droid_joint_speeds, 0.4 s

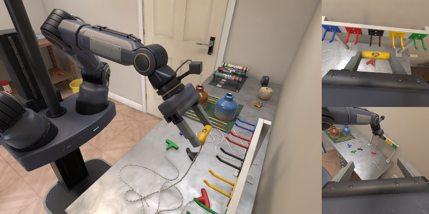R joints -8 -51 -11 114 19 66 107, 245 -246 474, 74 56 -38, 68 -63 38, 110. L joints -60 62 -75 72 45 39 -8, 678 41 294, 71 0 -70, 1 -100 0, 69. Torso joints 515. Base. Camera 777 -297 601, -46 69 -56, 83 56 2

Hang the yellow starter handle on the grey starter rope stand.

[0.00, 0.00, 0.00, 0.00, 0.00, 0.00, 0.00, 0.00, 0.37, 0.18, 0.12, -0.47, 0.00, 0.07, 0.06, 0.46, 0.000, 0.000, 0.000, 0.000]
